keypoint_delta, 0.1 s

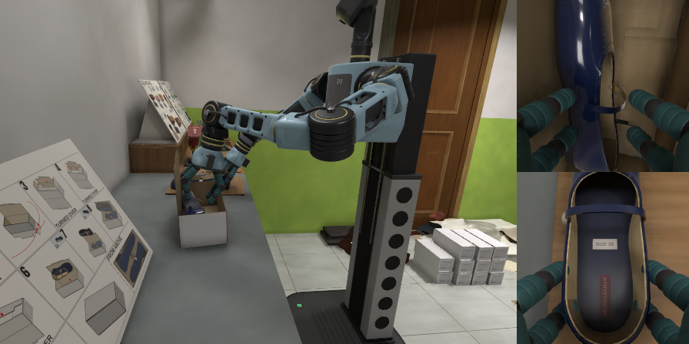R -129 338 1107, -54 84 -5, -9 0 100, 59, tips 18 -35 131, 19 40 131, -19 35 131, -19 -31 131. L -147 288 791, -23 97 -5, 94 23 26, 43, tips 19 29 130, 19 -30 131, -19 -30 131, -19 29 131. Base. Camera 381, 1 26 96, 100 -4 0

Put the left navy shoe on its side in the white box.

R500500500498500515501500485t500516497i500473494m500473493r500524493 L506473502511503502490498496t500506500i500494500m500494500r500506500 B500500500
